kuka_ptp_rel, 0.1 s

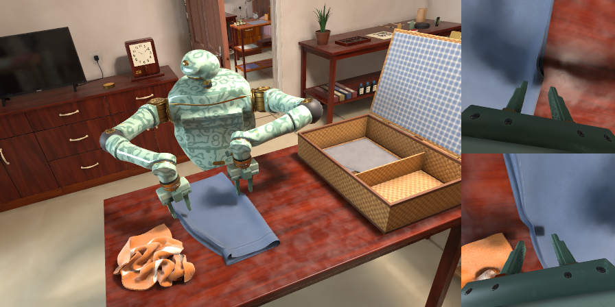R joints 110 29 -96 86 127 -99 58, 589 -127 829, -3 9 -100, -47 88 9, 50. L joints 118 32 -104 110 123 -92 124, 500 111 828, 1 -3 -100, -35 94 -3, 40. Torso joints 168. Base. Camera 1505 112 1596, -86 -3 -51, 3 99 -10

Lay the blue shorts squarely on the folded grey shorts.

R: PTP_REL {A1 -0.49, A2 -0.22, A3 -0.29, A4 -0.29, A5 -0.53, A6 0.76, A7 1.17}
R: GRIP(47.9)
L: PTP_REL {A1 -1.10, A2 0.70, A3 0.18, A4 -0.04, A5 -1.56, A6 1.02, A7 -0.88}
